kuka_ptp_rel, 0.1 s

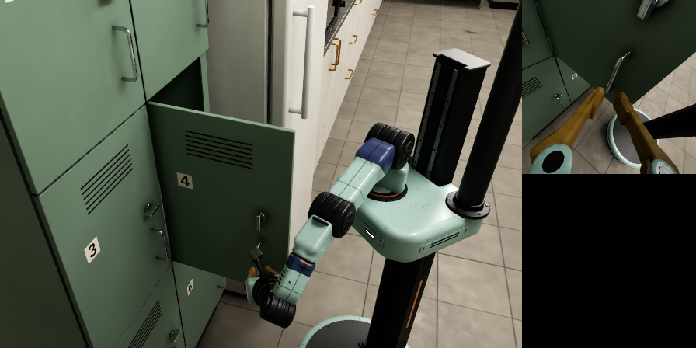R joints -23 95 41 139 -91 -32, 348 -35 793, -26 -82 -51, -95 30 0, 17. Torso joints 722. Camera 676 606 1597, -37 -72 -58, -89 45 0

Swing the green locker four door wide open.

PTP_REL {A1 -2.58, A2 -3.48, A3 4.82, A4 1.65, A5 2.17, A6 1.66}
GRIP(50.3)
